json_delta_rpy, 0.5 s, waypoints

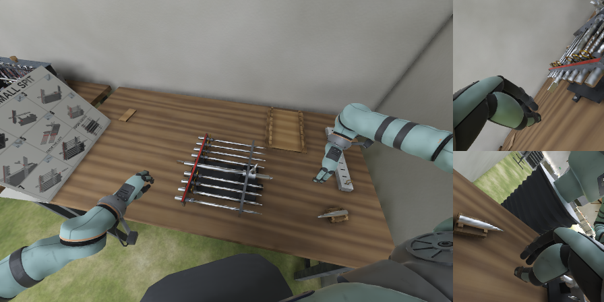R 330 -407 96, -1 10 -99, -67 74 8, 14, tips 13 26 104, 18 52 105, 3 53 105. L 426 130 116, 52 -21 -83, -66 52 -55, 3, tips 13 -31 105, 18 -47 105, 3 -47 105. Base. Camera 109 -21 614, 60 -17 -78, -25 -97 2

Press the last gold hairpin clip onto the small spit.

{"right": {"position": {"x": -18.8, "y": -139.7, "z": -15.3}, "rotation": {"roll": -5.6, "pitch": -0.5, "yaw": 23.2}, "thumb": {"thumb_x": 0.0, "thumb_y": -0.3, "thumb_z": 0.1}, "index": {"index_x": 0.0, "index_y": 0.1, "index_z": 0.0}, "middle": {"middle_x": 0.0, "middle_y": 0.1, "middle_z": 0.0}}, "left": {"position": {"x": 0.0, "y": -0.1, "z": -0.1}, "rotation": {"roll": -0.1, "pitch": 0.0, "yaw": 0.0}, "grip": 0.05, "thumb": {"thumb_x": 0.2, "thumb_y": 0.0, "thumb_z": -0.7}, "index": {"index_x": -0.6, "index_y": -1.0, "index_z": 0.1}, "middle": {"middle_x": 0.0, "middle_y": 0.0, "middle_z": 0.9}}}
